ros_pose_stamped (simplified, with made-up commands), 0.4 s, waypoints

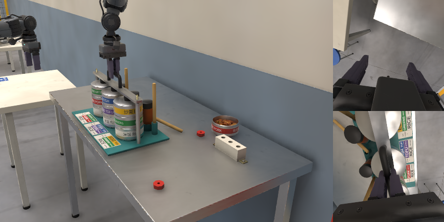R 375 -259 227, -1 -2 -100, -98 20 0, 13. L 257 296 179, 0 0 -100, 0 -100 0, 94. Base. Camera -310 -1335 583, 62 69 -38, 74 -67 0
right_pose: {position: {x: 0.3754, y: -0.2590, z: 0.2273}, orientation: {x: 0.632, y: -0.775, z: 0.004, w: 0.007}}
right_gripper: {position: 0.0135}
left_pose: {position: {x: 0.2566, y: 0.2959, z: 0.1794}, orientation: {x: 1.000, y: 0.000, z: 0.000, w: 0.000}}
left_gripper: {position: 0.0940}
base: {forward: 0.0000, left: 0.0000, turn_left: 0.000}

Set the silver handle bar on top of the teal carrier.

right_pose: {position: {x: 0.3756, y: -0.2593, z: 0.2222}, orientation: {x: 0.631, y: -0.776, z: 0.004, w: 0.006}}
right_gripper: {position: 0.0003}
left_pose: {position: {x: 0.2569, y: 0.2960, z: 0.1795}, orientation: {x: 1.000, y: 0.000, z: 0.000, w: 0.000}}
base: {forward: 0.0001, left: 0.0000, turn_left: 0.000}
